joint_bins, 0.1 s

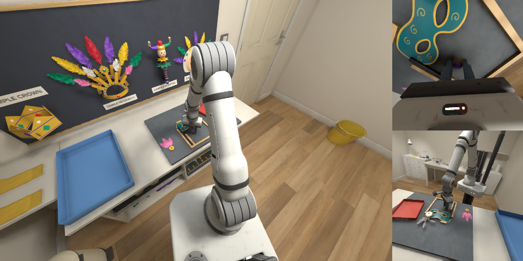R joints -3 35 115 0 30 -154, 538 21 33, 0 0 -100, -40 -92 0, 25. Torso joints 481. Camera -2 132 708, 62 -15 -77, -24 -97 0

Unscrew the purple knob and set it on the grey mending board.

128 128 128 128 128 128 87 128
